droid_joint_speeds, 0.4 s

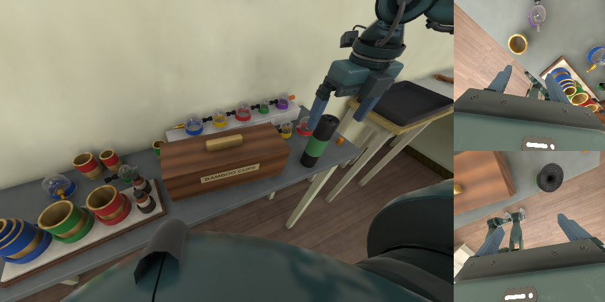R joints -15 113 27 120 -65 88 -141, 348 -339 252, 0 0 -100, -2 -100 0, 110. L joints 102 102 -90 103 -90 102 -137, 297 552 187, 0 -1 -100, 67 -74 0, 69. Torso joints 416. Base. Camera 106 -21 493, 65 -18 -74, -26 -96 0

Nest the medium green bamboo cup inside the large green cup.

[0.00, 0.00, 0.00, 0.00, 0.00, 0.00, 0.00, 0.00, -0.21, 0.05, -0.22, -0.30, -0.06, -0.43, -0.35, 0.37, 0.001, 0.000, 0.000, 0.000]
